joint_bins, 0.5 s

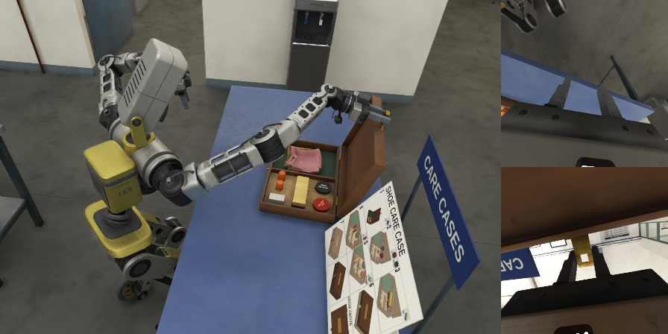R joints 118 27 -120 43 47 -66 75, 702 -461 340, 60 -77 -22, 79 62 -1, 28. L joints 119 68 -90 122 109 -96 23, 363 245 162, 17 -11 -98, 56 83 0, 50. Torso joints 281. Base. Camera -318 -983 1037, 49 57 -66, 78 -63 3

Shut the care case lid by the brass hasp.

149 136 142 172 145 84 126 53 128 128 128 128 128 128 128 116 128 128 128 128
